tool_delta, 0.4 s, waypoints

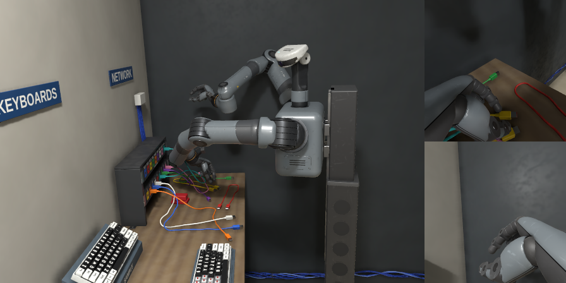R -104 236 1798, -85 31 42, 13 -65 75, 9, tips 26 28 124, 25 65 125, 6 44 75, -13 40 67. L -40 624 1704, 31 93 -19, -38 -6 -92, 9, tips 25 -29 124, 25 -65 124, 6 -43 75, -13 -40 67. Base. Camera 674, -1 25 97, 100 5 0

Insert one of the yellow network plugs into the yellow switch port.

R501499499500500500499t500500500i500500500m500500500r500500500 L494519525501491497500t500499500i500499500r500500500 B500500500
